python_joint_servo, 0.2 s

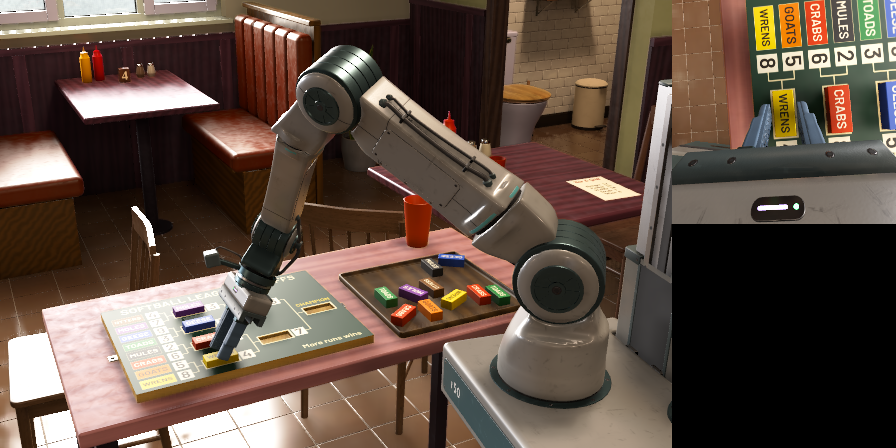R joints 33 49 -23 107 83 42 51, 479 -365 43, 49 9 -87, 18 -98 0, 30. Torso joints 435. Base. Camera 594 856 748, -24 -90 -37, -97 26 -1
arm.servo_j([0.579, 0.856, -0.405, 1.862, 1.441, 0.733, 0.886])
arm.gripper.move(0.030)
torso.move(0.435)
base.move(0.000, 0.000, 0.000)

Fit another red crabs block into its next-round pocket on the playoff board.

arm.servo_j([0.582, 0.803, -0.421, 1.900, 1.427, 0.739, 0.903])
